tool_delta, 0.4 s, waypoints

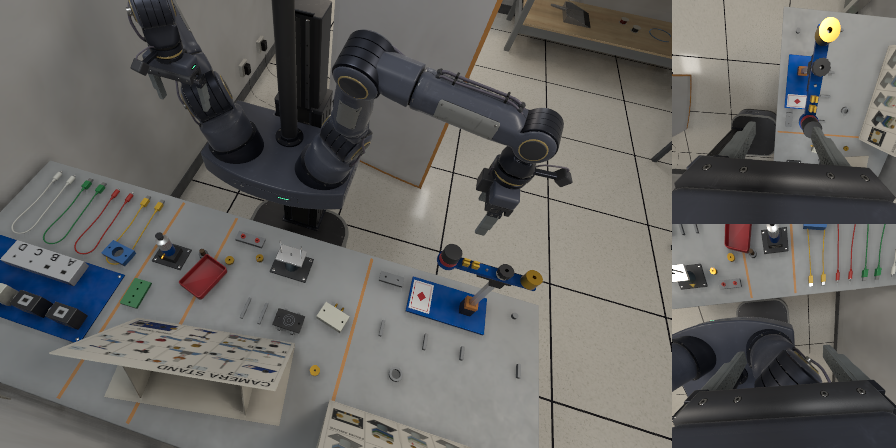R -334 648 755, 0 100 0, -95 0 30, 110. L 360 636 440, 1 100 -1, -29 -1 -96, 80. Base. Camera 1002, 6 85 53, 100 -7 0

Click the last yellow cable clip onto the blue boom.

R500500500 L492484488501499500500 B500500500
